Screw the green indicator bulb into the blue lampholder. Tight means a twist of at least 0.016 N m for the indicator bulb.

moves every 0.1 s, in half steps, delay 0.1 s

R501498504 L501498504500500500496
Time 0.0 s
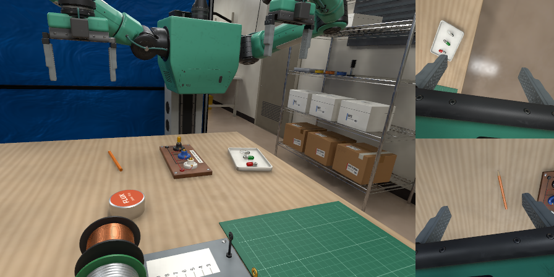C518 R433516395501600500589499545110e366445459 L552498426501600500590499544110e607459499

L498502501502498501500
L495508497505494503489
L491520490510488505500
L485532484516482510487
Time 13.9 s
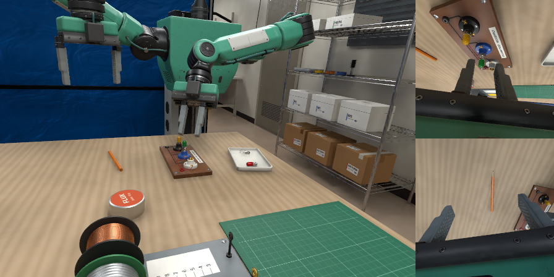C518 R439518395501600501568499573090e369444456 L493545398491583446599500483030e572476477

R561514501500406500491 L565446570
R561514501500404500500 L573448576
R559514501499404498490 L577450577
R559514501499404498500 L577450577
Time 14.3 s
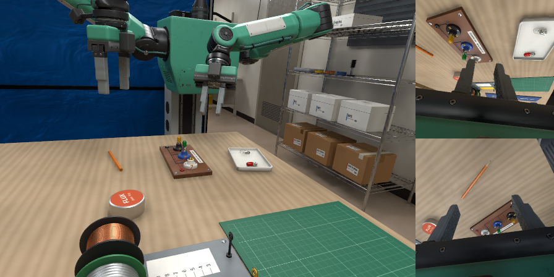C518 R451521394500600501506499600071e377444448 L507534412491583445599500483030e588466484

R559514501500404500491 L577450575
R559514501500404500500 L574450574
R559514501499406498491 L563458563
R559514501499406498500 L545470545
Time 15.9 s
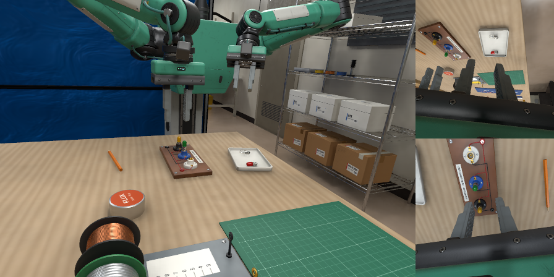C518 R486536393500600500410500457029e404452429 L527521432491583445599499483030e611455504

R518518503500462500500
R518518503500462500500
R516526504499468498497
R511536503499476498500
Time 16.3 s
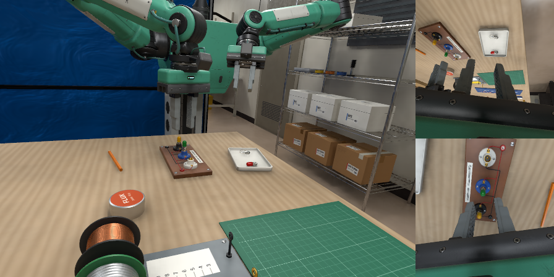C518 R489540393500600500425500434027e407455427 L527521432491583445599499483030e611455504

R507540502498486501500
R502540501
R501532502500498500500
R501520502
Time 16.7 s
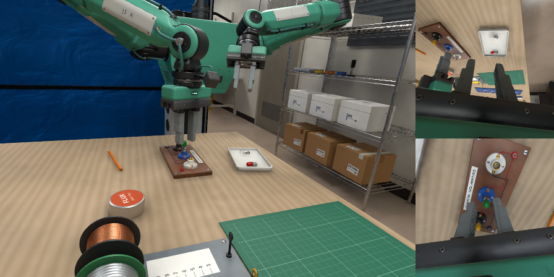C518 R490549393500600500431500428027e410458425 L527521432491583445599499483030e611455504

R501508502
hold
hold
hold
hold
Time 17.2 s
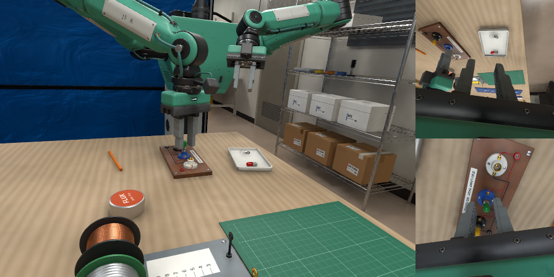C518 R490551393500600500431500428027e410460424 L527521432491583445599499483030e611455504

hold
R502496506
hold
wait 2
R500496500500490500492
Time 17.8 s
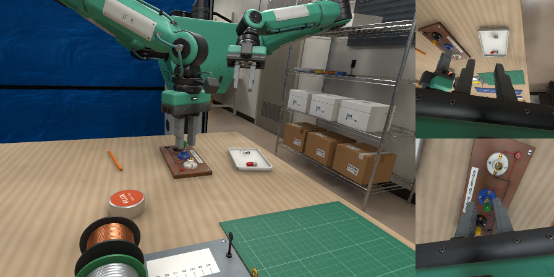C518 R490551393500600500431500428027e410460424 L527521432491583445599499483030e611455504

R498494501500478500500
R498494501500474500500
R500494500500476500500
R500496500500484500500
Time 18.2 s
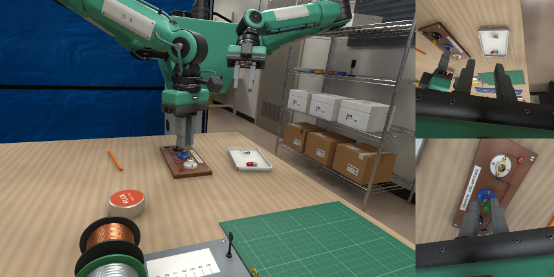C518 R490550393500600500442500419019e410460424 L527521432491583445599499483030e611455504

hold
hold
R501498504500500500489
hold
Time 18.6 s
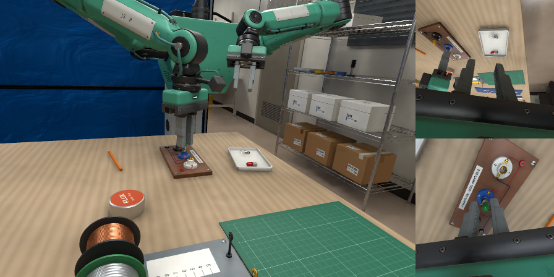C518 R490550392500600500446500416018e410460424 L527521432491583445599499483030e611455504

R501498504
hold
R501498504498508501500
R501498504498546501500
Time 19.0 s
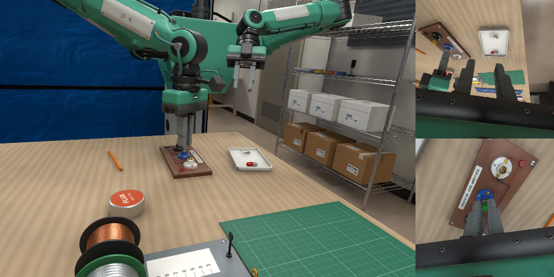C518 R490550392500600500446500416009e410460424 L527521432491583445599499483030e611455504

R501498504500588500500
R501498504500610500500
R501498504500614500500
R501498504498614501500
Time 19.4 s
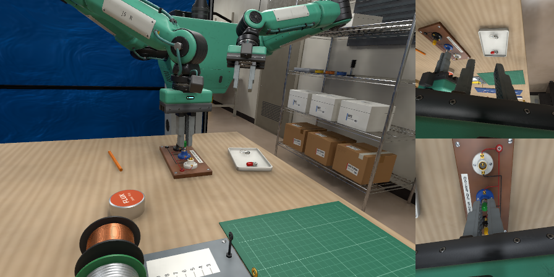C518 R490550392500600500407500463009e411458425 L527521432491583445599499483030e611455504

R501498504498614501500
R501498504500614500500
R501498504500614500500
R501498504500614500500
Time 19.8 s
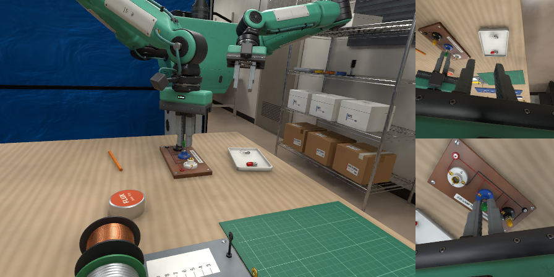C518 R490550392500600500410500543009e414453426 L527521432491583445599499483030e611455504

R501498504500614500500
R501498504500614500500
R501498504500614500500e510500499
R501498504500614500500e503506497
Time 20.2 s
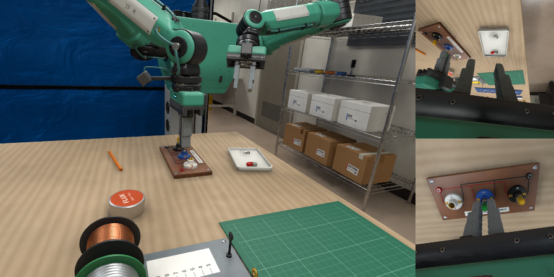C518 R490550392500600500470500595009e417448427 L527521432491583445599499483030e611455504

R501498504500614500500e500514494
R501498504500614500500
R501498504500614500500e505506496
R501498504500614500500e505506496
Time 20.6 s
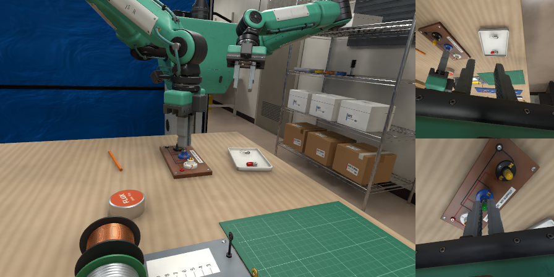C518 R490550392500600500549500587009e417448427 L527521432491583445599499483030e611456504

R501498504500616500500e501512496
R501498504500616500500e503506497
R501498504500614500500e506502498
R501498504500614500500e503506497
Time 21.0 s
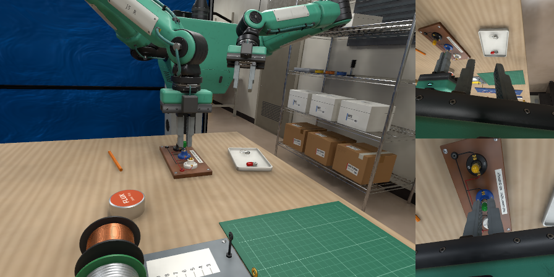C518 R490550392500600500598500522009e417449427 L527521432491583445599499483030e611456504

R501496504500614500500
R501498504500614500500e501508496
R501498504498614501500
R501498504498614499500e498512494
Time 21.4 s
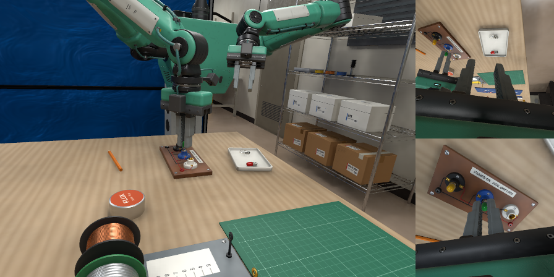C518 R490550392500600500583500444009e417448427 L527521432491583445599499483030e611456504

R501498504500614500500
R501496504499614498500e511496501
R501496504500606500500
R501496504500568500500
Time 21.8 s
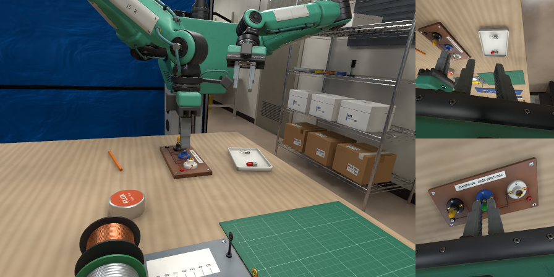C518 R490550392500600500515500401009e418448427 L527521432491583445599499483030e611456504

R501496504500528500500
hold
hold
R501496504500498500509
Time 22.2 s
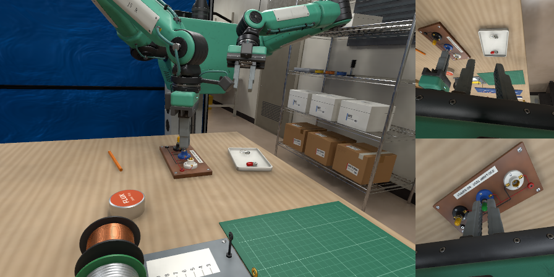C518 R490551392500600500494500400009e420446428 L527521432491583445599499483030e611456504

hold
hold
hold
R501498502500492500500
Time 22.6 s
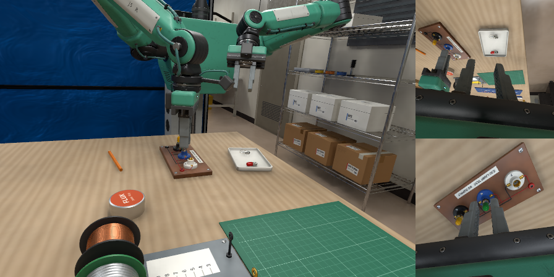C518 R490550393500600500494500400018e420446428 L527521432491583445599499483030e611456504

R501498502500454500500
R501498502500414500500
R499500502500392500500
R499500502500388500500
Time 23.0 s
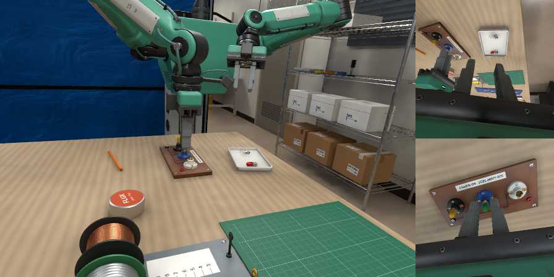C518 R490550393500600500535500406018e418448427 L527521432491583445599499483030e611456504

R501498502500388500500
R501498502500388500500
R501498502501388502500e486532489
R499498504501388502500
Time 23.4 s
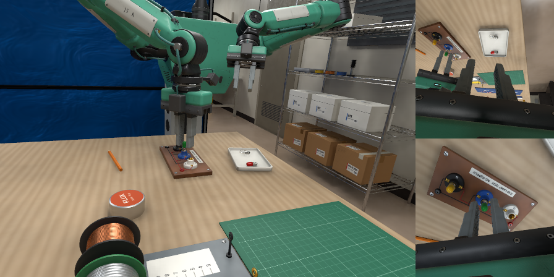C518 R490550392500600500592500461018e414453426 L527521432491583445599499483030e611456504

R499498502500388500500
R501498502502386499500
R501498502502386501500
R501498504501388502500
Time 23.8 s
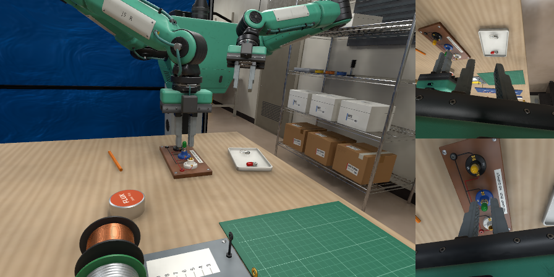C518 R490550392500600500592500540018e411458425 L527521432491583445599499483030e611455504

R501498504500388500500
R501498502500388500500
R501498502500388500500
R501498502500388500500e504504499
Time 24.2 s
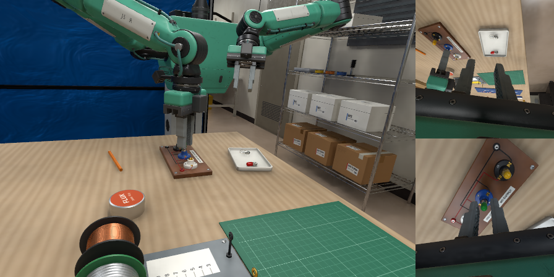C518 R490550392500600500534500594018e410461424 L527521432491583445599499483030e611455504

R501498502500388500500
R501496504500386500500e506500498
R499498504500386500500
R501498502500388500500e508500498
